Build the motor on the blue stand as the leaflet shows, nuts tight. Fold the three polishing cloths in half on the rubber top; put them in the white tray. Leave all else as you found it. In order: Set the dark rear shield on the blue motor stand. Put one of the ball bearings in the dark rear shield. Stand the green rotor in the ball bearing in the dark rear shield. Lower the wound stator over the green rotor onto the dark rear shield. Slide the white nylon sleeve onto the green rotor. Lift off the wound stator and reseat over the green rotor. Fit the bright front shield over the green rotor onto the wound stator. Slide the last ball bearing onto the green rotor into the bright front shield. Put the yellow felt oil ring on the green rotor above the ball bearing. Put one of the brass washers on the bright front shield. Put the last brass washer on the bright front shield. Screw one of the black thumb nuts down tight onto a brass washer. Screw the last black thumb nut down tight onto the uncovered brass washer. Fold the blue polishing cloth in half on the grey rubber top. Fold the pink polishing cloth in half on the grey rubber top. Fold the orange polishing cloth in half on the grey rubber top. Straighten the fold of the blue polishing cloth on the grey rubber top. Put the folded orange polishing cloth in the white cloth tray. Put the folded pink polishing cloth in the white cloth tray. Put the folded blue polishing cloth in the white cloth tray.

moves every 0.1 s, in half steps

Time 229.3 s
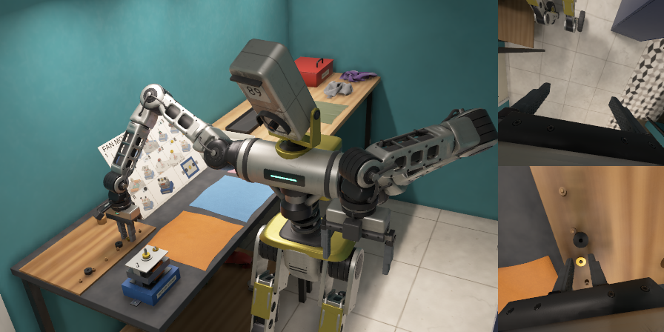C528 R381740574500600500412500547027e416632609 L540663438500600500589500454110e604610473

R500500500500500500497
hold
R500500500500500500497
hold
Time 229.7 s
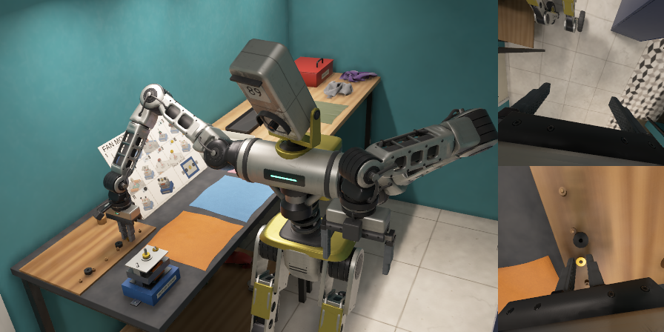C528 R381740575500600500412500547021e416632609 L540663438500600500589500454110e604610473

R500500500500500500497
hold
R500500500500500500497
hold
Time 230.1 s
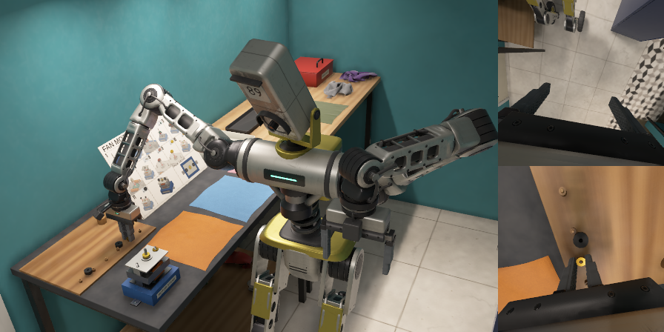C528 R381740575500600500412500547017e416632609 L540663438500600500589500454110e604610473

R500500500500500500497
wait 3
R500494500
R500488500
R500482500
R500476500
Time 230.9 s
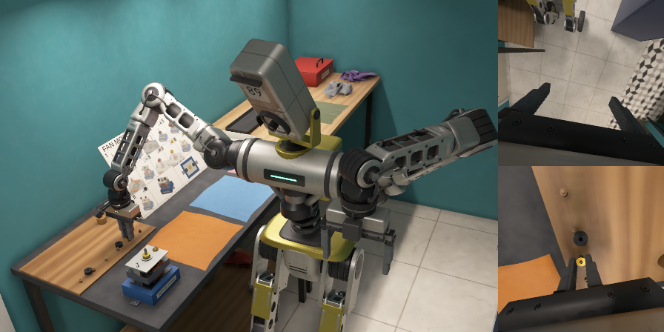C528 R381737575500600500412500547017e417630610 L540663438500600500589500454110e604610473

R500468500
R500464498
R500458498
R500454494
